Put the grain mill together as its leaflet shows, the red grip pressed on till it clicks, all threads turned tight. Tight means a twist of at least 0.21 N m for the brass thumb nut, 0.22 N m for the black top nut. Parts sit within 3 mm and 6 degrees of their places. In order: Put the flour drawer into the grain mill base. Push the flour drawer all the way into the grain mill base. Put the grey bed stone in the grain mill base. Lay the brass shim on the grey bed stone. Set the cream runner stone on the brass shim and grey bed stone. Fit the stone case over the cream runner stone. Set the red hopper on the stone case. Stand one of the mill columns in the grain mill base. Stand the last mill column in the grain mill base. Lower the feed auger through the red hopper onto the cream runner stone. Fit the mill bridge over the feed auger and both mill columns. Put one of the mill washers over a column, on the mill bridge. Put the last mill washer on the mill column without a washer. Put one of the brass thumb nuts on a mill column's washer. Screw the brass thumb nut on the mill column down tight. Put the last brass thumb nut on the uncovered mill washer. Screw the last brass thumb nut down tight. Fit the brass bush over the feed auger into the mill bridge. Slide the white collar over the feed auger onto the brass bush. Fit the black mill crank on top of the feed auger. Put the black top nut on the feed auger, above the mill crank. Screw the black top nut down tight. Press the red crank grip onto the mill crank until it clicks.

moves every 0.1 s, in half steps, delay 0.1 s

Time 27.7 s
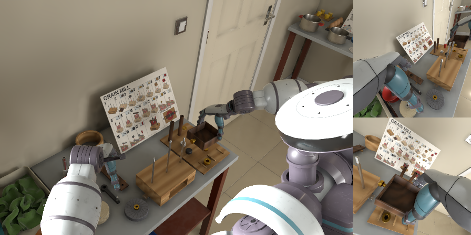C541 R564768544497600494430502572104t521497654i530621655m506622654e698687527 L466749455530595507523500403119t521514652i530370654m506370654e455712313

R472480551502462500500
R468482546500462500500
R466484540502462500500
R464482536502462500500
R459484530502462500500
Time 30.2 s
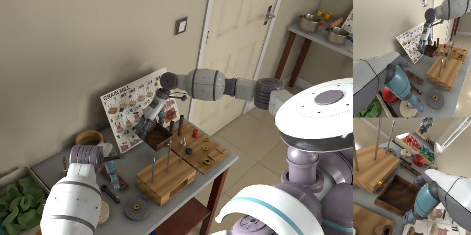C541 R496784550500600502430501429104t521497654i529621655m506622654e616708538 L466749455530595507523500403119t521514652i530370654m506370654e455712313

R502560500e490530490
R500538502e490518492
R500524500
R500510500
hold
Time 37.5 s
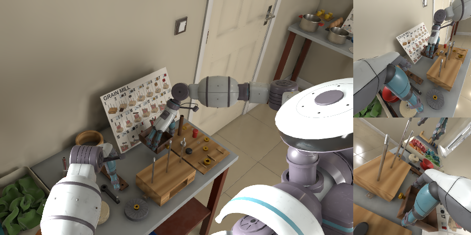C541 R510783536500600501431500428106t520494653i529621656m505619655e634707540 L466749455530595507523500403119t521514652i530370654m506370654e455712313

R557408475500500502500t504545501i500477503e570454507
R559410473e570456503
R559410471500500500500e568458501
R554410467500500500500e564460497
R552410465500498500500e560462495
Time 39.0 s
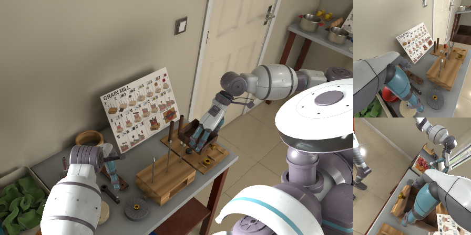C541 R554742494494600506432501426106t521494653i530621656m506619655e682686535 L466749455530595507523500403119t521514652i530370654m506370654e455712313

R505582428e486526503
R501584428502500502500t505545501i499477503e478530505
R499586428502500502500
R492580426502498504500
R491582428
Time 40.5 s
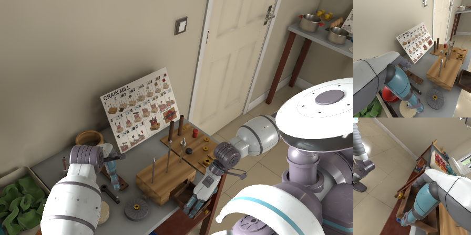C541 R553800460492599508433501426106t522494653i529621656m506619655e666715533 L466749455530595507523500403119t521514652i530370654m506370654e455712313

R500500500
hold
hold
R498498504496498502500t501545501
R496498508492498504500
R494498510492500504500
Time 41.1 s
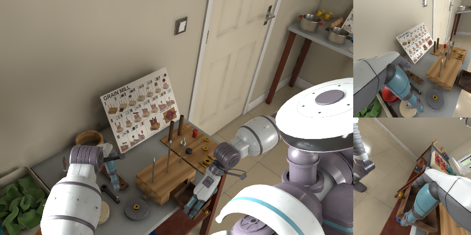C541 R553800460491599507433500425106t522494653i529621656m506619655e666715534 L466749455530595507523500403119t521514652i530370654m506370654e455712313

R494498510492500504500
R494498508
R494498506
R494500504
R494500506
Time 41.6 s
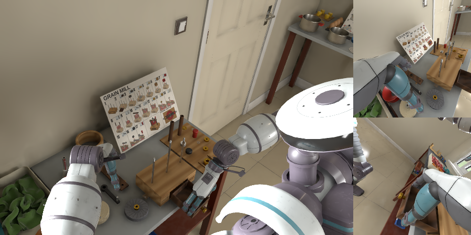C541 R551800462488599502434494425106t521494653i529621656m506619655e668714534 L466749455530595507523500403119t521514652i530370654m506370654e455712313

R498504506
R500506506
R498502506
R494498506498502498500
R490494506496502496500
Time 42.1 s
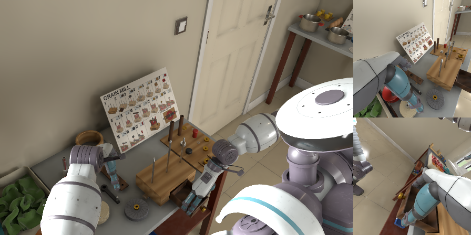C541 R551801464488599502434494425106t521494653i530621656m506619655e667714534 L466749455530595507523500403119t521514652i530370654m506370654e455712313

R490494506496502496500
R492494504498502496500
R496498502
hold
R500500500
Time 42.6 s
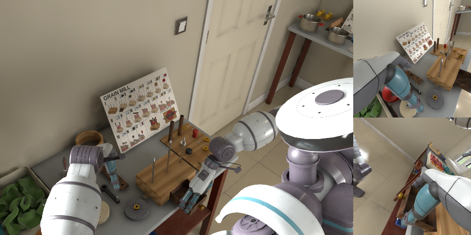C541 R549800465492600500432494427106t521494653i530621656m505619655e665713535 L466749455530595507523500403119t521514652i530370654m506370654e455712313

hold
R496498502498500500500
R488496509496502496500
R481494515
R475496517496502496500
R475496519
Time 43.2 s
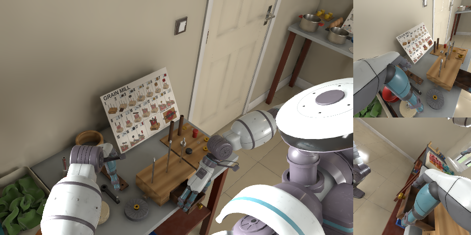C541 R547799466493600498432494427106t521494653i530621656m505619655e663713535 L466749455530595507523500403119t521514652i530370654m506370654e455712313

R477498523500502498500
R477500525e480494507
R475500525
R475500523
R477502523
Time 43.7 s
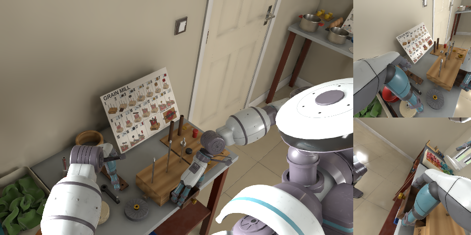C541 R540799472494600497431494428106t521494653i530621656m505619655e658712536 L466749455530595507523500403119t521514652i530370654m506370654e455712313

R483502519
R490502510
hold
hold
R500500500500500500500
hold
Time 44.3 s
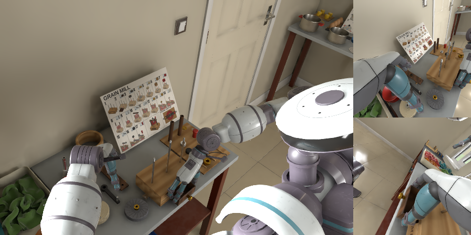C541 R536799475494600496431493428106t521494653i530621656m506619655e656713537 L466749455530595507523500403119t521514652i530370654m506370654e455712313

hold
hold
R500500500
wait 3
R500500500500500500500t502533502i499484503m500492500
Rt501511502i500495501m500497500
Rt500499500i500501500m500501500
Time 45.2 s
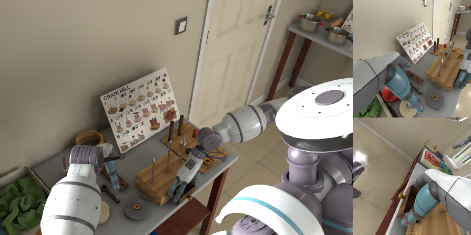C541 R536799475494600496431493428106t521494653i529621656m505619655e656713537 L466749455530595507523500403119t521514652i530370654m506370654e455712313

hold
Ri500502499m500501500
Rt500501501m500501500
Rt500499500m500503500
Rt500497499i500504499m500508500
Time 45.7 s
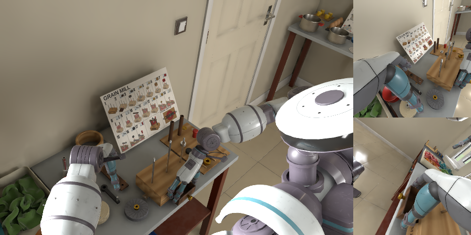C541 R536798475494600496431493428112t521489653i530621656m505621655e656713537 L466749455530595507523500403119t521514652i530370654m506370654e455712313

Rt501497499i500508498m500508500
Ri501510497
Rt501499500i500506498
Ri500502499m500501499
hold
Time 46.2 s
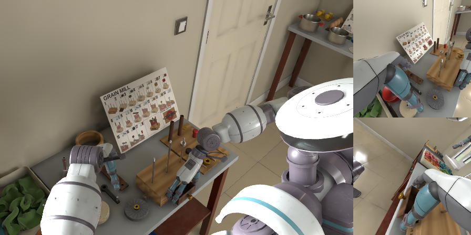C541 R536799475494600496431493428119t521485652i530630653m505629655e656713537 L466749455530595507523500403119t521514652i530370654m506370654e455712313

hold
R504502498
R519504483
R536508464500500498500
R552510451
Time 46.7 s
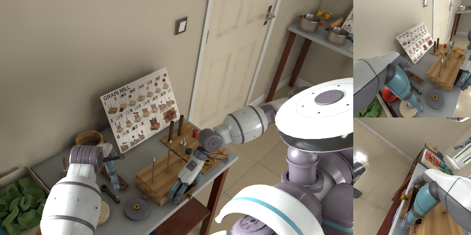C541 R539799473494600496431493428119t522486652i530629653m505630654e657713536 L466749455530595507523500403119t521514652i530370654m506370654e455712313

R560510449
R566512465
R570514491e558482489
R567514523500500500500e562468491
R558510547
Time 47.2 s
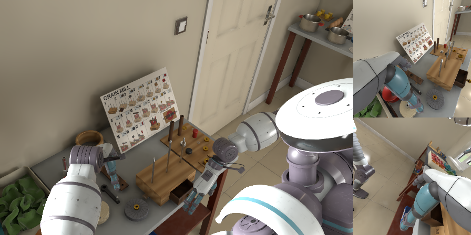C541 R556802466494600496431494428119t522486652i530629653m505630654e669712534 L466749455530595507523500403119t521514652i530370654m506370654e455712313

R537510556
R511506556
R486504547
R472502537
R466500534
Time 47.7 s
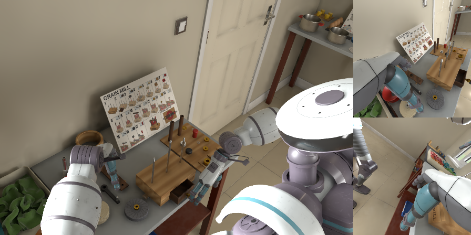C541 R560804479494600496431493428119t522486652i530629653m506630654e678707533 L466749455530595507523500403119t521514652i530370654m506370654e455712313

R468500534
R473500527
R481500519
R485500515
R489500513
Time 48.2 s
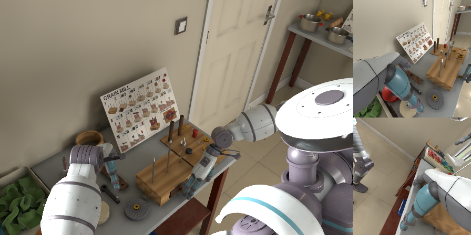C541 R553804486495600496431494428119t522486652i530629653m506630654e673708534 L466749455530595507523500403119t521514652i530370654m506370654e455712313

R492500508m500500501
hold
hold
hold
R520484491500502498500e518482499 L512526499500496500500
R541466488500506498500e544466494 L524556499500492498500
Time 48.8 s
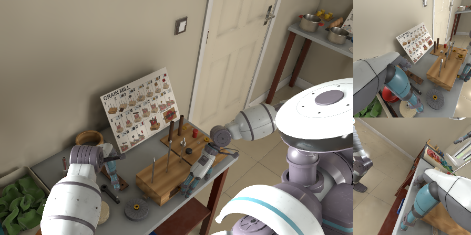C541 R552804487495600496431494428119t522486652i530629653m506631655e672709534 L466749455530595507523500403119t521514652i530370654m506370654e455712313

R563452511498514496500m500500499e573452484 L536582496500490498500
R576448538494522494500e591442476 L542592496502488498500
R577444560492528492500 L546600496502488498500
R571446569492530492500 L544602496500486500500
R562440575492532492500 L542600496500486500500
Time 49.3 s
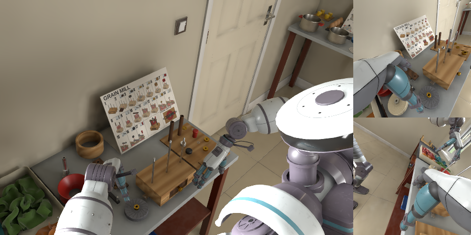C541 R567792493498600494421495439119t522486652i530629653m506630654e690696530 L475770455531594510531500405119t521514652i530370654m506370654e459720310

R552436580492536492500 L542600496502488498500
R536434582490536492500 L540596496502488498500
R520434585490536492500 L536586496500488500500
R502434586488536493500 L526560499500492500500
R486434587488538495500 L514534501500496500500e508514502
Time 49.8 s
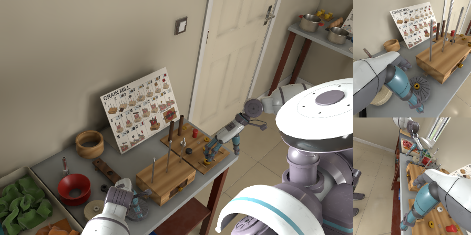C541 R579775514501599486405496468119t522486652i530629653m506630654e707684521 L485795454531594514542500409119t521514652i530370654m506370654e466734309

R468436584490538494500 Le500502500
R452438580490536496500
R440442575490532496500 L500502498
R431442571490530498500
R427450564492528500500e450502532 L500500500
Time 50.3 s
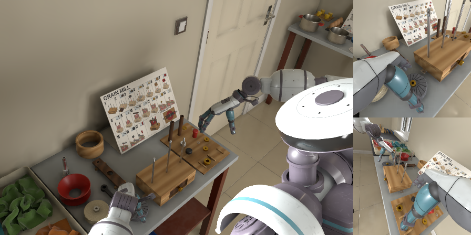C541 R569758535499597475400499500119t522486652i530629653m506630654e703683524 L487799454531594515544500410119t521514652i530370654m506370654e467736309

R430458553494524500500
R450470536496516500500
R473486519498510500500
R490496506
hold
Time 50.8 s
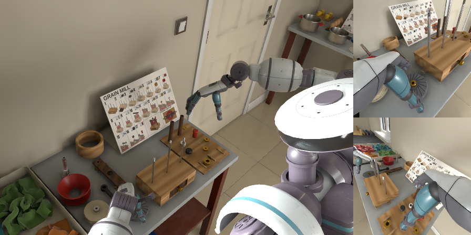C541 R554749546495595469402501519119t522486652i530629653m506630654e692684530 L487799454531594515544500410119t521514652i530370654m506370654e467736309

hold
hold
hold
hold
R500500500 L500516500
L500530502
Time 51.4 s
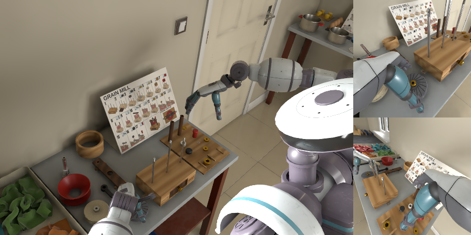C541 R554749546494595469402500519119t522486652i530629653m506630654e692684530 L487799454531594515544500410119t521514652i530370654m506370654e467736309

L500536502
L498528502
L500516500
hold
hold
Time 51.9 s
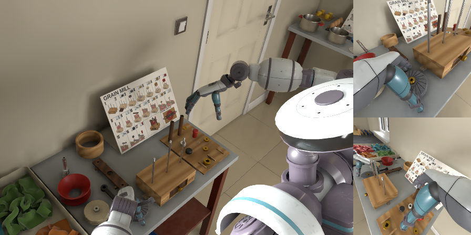C541 R554749546494595469402500519119t522486652i530629653m506630654e692684530 L487806454531594515544500410119t521514652i530370654m506370654e469739309

hold
Lt500499500i500501500m500502500
Lt500495501i500505501m500506500
Lt500492501i500508501m500509500
Lt500490501i500509501m500511501
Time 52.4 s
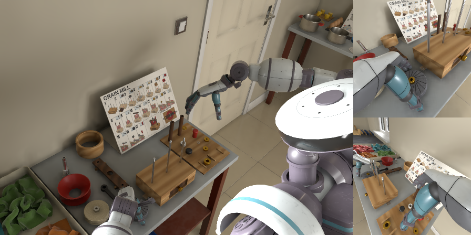C541 R554749546494595469402500519119t522486652i530629653m506630654e692684530 L487806454530594515544501410116t522510653i530374654m506372654e469739309

Lt500490501i500510500m500512501
Lt500490500i500510500m499513501
Lt500497500i500508500m499512500
Lt500491501i500503501m499501500
Lt501474501i500513501m500502500
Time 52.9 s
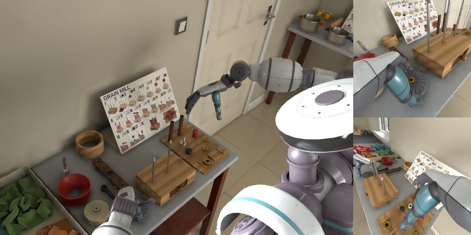C541 R554749546494595469402500519119t522486652i530629653m506630654e692684530 L487806454530594516544501410094t522501653i530386655m506386654e469739309

Lt502458498i499524500m500507500
Lt502459497i499526500m500509500
Lt502458495i499530498m500513499
L498500500m500514499
L500490500
L500474500t503459496i499530499
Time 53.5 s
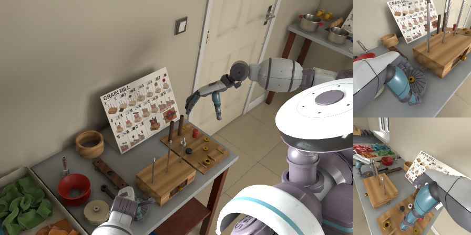C541 R554749546494595469402500519119t522486652i530629653m506630654e692684530 L487806454530594515544500410090t521496654i530386655m506385654e469739309

L500452504500498500500
L502434506
L508416510500496500500
L513404513500494498500e481476513
L515396517500494498500e479476521
